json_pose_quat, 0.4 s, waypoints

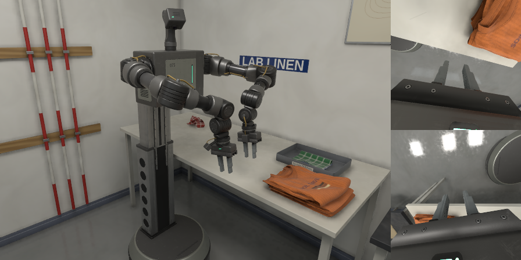R 527 -100 182, 17 4 -98, -98 -4 -17, 34. L 519 110 182, 17 -3 -98, 98 4 17, 33. Base. Camera 1177 -975 736, -66 68 -32, 72 69 1
{"right": {"position": [0.527, -0.100, 0.182], "rotation": [0.074, -0.719, 0.689, -0.048], "gripper": 0.034}, "left": {"position": [0.519, 0.110, 0.182], "rotation": [0.075, 0.692, 0.717, 0.049], "gripper": 0.033}, "base": [0.000, 0.000, 0.000]}

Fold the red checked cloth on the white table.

{"right": {"position": [0.528, -0.103, 0.181], "rotation": [0.075, -0.719, 0.689, -0.048]}, "left": {"position": [0.520, 0.107, 0.182]}, "base": [-0.024, 0.000, 0.010]}
